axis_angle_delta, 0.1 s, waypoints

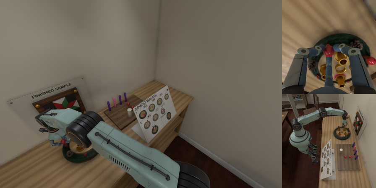R 679 244 90, 11 6 -99, 21 -98 -4, 26, tips 0 -21 146, 18 11 146, -19 11 146. Base. Camera 30 148 782, 56 -57 -60, -71 -70 0

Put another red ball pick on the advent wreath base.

position: -0.1 0.0 0.1; rotation: -0.38 0.25 0.89 0.5; gripper: 1.2; thumb: 0.0 1.3 -0.5; index: -1.6 -1.0 -0.8; middle: 1.6 -1.0 -0.8
base: 0.0 0.1 0.0
